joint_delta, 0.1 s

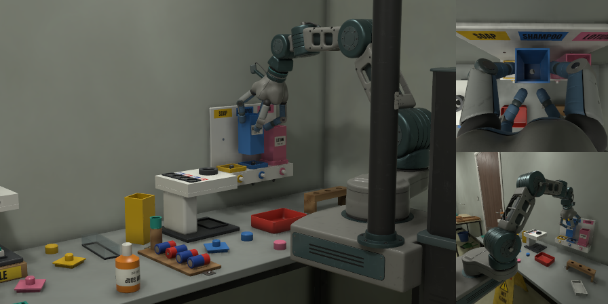R joints 78 -69 26 75 -3 51 134, 648 -233 265, 47 -3 -88, -67 -66 -33, 55, tips 0 -48 157, 49 0 157, 0 26 152, -26 0 153. Torso joints 567. Base. Camera -803 1274 528, 71 -68 -16, -69 -72 -1

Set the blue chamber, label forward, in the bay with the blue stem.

R505511514502491480492484t500514497i476501494m500500500r500500500 B500500500
